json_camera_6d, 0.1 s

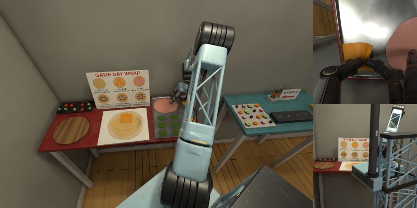R 222 -42 1174, 3 70 71, -100 6 -2, 0, tips 0 -15 173, 30 108 170, 0 9 174, -30 96 176. Base. Camera 839, 0 -70 -71
{"arm": {"position": [0.222, -0.042, 1.174], "rotation": [0.056, 0.710, -0.702, -0.998, 0.059, -0.020], "gripper": 0.000, "thumb": [0.000, -0.015, 0.173], "index": [0.030, 0.108, 0.170], "middle": [0.000, 0.009, 0.174], "ring": [-0.030, 0.096, 0.176]}, "base": [0.000, 0.000, 0.000]}

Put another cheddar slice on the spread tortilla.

{"arm": {"position": [0.217, -0.065, 1.150], "rotation": [0.056, 0.709, -0.703, -0.998, 0.058, -0.021], "gripper": 0.000, "thumb": [0.000, -0.012, 0.173], "index": [0.030, 0.108, 0.170], "middle": [0.000, 0.006, 0.174], "ring": [-0.030, 0.095, 0.177]}, "base": [0.000, 0.000, 0.000]}
